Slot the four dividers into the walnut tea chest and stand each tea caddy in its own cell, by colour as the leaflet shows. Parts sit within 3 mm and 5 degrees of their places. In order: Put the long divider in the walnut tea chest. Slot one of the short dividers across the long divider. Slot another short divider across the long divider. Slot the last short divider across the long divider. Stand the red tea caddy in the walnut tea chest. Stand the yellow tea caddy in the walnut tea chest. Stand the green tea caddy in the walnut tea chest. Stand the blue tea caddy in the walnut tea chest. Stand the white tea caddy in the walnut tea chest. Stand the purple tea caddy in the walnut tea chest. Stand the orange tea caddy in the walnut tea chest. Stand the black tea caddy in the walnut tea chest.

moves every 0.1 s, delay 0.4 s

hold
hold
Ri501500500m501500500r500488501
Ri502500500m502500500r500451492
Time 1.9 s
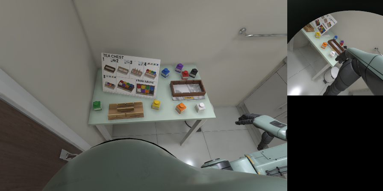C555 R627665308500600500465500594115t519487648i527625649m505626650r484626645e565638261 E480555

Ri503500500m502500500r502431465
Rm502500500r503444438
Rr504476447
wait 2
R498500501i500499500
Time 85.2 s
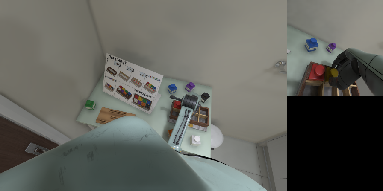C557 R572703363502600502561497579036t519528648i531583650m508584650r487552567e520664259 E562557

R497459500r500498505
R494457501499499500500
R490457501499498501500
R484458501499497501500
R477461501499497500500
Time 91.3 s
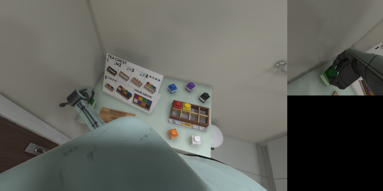C557 R408701370499600503482497598026t520533648i531579650m508577650r487548574e477653276 E562557

R508496500
hold
Rt501509498m500495498r500502499
hold
R500498499
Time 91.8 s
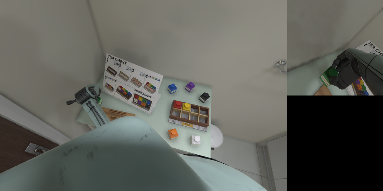C557 R421693370499600504483496598025t519533649i531579650m508577650r487550568e484657273 E562557

R501490499
R503481499
R506473500
R511471500
R517471499
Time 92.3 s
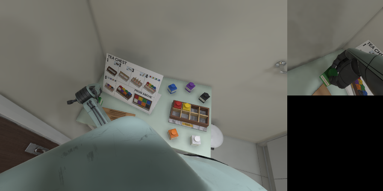C557 R421693369499600504483496598025t520533649i531579650m508576650r487552567e484656273 E562557

R523474498
R530478498499501500500
R535483498
R540487497
R543491497
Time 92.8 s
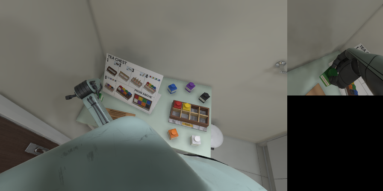C557 R426680369499600504483496598025t520533649i531579650m508576650r487552567e484656274 E562557

R547494497500501499500
R551496496
R552498496499501500500
R553499496499502500500
R553499497
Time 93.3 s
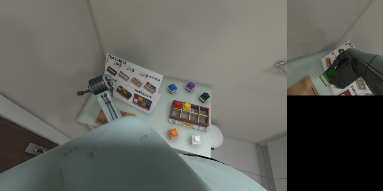C557 R448671368499600504484496599025t520533649i531579650m508576650r487552567e494660271 E562557

R553499497
R552499496500501499500
R552499496
R552498496499501499500
R553498496499502500500
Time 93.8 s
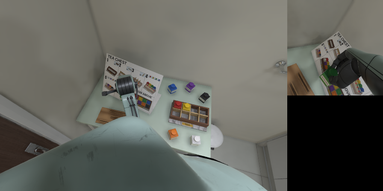C557 R477670366498600503486496599025t520533649i531579650m508576650r487552567e505663266 E562557

R553499497
R553499497
R552499496500501499500
R552499496500502499500
R552499497
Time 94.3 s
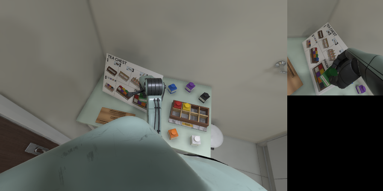C557 R503669364498600503488497599025t520533649i531579650m508576650r487552567e512663264 E562557

R553498497
R553498496499501500500
R553499496499502500500
R552499497
R552500496500501499500
